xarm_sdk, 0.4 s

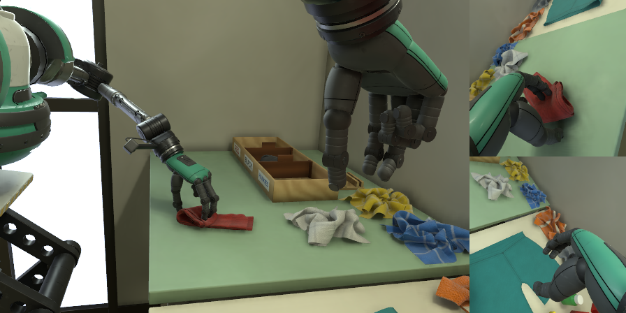R 503 -380 278, -1 1 -100, 89 45 0, 49, tips 15 15 125, 23 79 126, 6 79 126, -10 40 66, -22 39 59. L 406 126 20, 10 -9 -99, -74 66 -13, 59, tips 15 -10 125, 24 -84 125, 6 -84 125, -10 -40 66, -21 -39 59. Base. Camera 312 -685 377, 22 94 -26, 98 -21 4
right.set_servo_cartesian([503.0, -380.0, 278.2, -179.9, -0.5, 116.6])
right.set_gripper_position(437)
right.move_thumb(15.1, 14.8, 124.7)
right.move_index(23.3, 78.9, 125.5)
right.move_middle(6.2, 79.3, 125.5)
right.move_ring(-10.1, 40.4, 65.8)
right.move_little(-21.7, 38.9, 59.4)
left.set_servo_cartesian([405.8, 126.0, 19.9, -172.4, -0.3, -131.5])
left.set_gripper_position(523)
left.move_thumb(14.8, -9.8, 124.5)
left.move_index(23.8, -83.8, 125.3)
left.move_middle(6.2, -84.0, 124.9)
left.move_ring(-10.1, -40.0, 66.1)
left.move_little(-21.2, -39.3, 59.4)
base.move(0.0, 0.0, 0.0)

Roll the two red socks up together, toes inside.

right.set_servo_cartesian([503.3, -379.9, 278.1, -179.9, -0.5, 116.6])
right.move_thumb(15.3, 14.5, 124.7)
right.move_middle(6.2, 78.9, 125.5)
right.move_ring(-10.2, 40.5, 65.5)
right.move_little(-21.3, 38.3, 58.7)
left.set_servo_cartesian([408.4, 123.8, 18.7, -173.7, -0.5, -131.5])
left.set_gripper_position(426)
left.move_thumb(15.4, -19.1, 124.1)
left.move_index(23.6, -78.2, 125.2)
left.move_middle(6.3, -78.6, 124.9)
left.move_ring(-10.1, -40.5, 65.1)
left.move_little(-21.0, -39.3, 58.5)
base.move(0.1, 0.0, 0.0)
